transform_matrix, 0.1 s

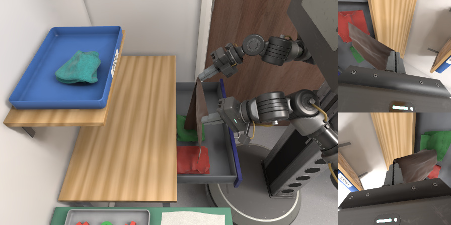R 377 -120 962, 78 11 -61, -61 -8 -79, 2. L 379 87 961, 76 -23 -61, 58 -17 79, 2. Base. Camera 477 516 1557, 3 -61 -79, -100 -2 -2
right matrix: 0.133 -0.609 0.782 0.377 -0.991 -0.078 0.108 -0.120 -0.005 -0.789 -0.614 0.962; gripper: 0.002
left matrix: 0.283 0.583 0.762 0.379 0.959 -0.170 -0.226 0.087 -0.003 0.794 -0.607 0.961; gripper: 0.002
base: 0.000 0.000 0.000

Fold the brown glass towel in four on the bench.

right matrix: 0.037 -0.586 0.810 0.381 -0.999 -0.021 0.031 -0.143 -0.001 -0.810 -0.586 0.962; gripper: 0.004
left matrix: 0.316 0.550 0.773 0.384 0.949 -0.180 -0.260 0.062 -0.004 0.816 -0.579 0.962; gripper: 0.000
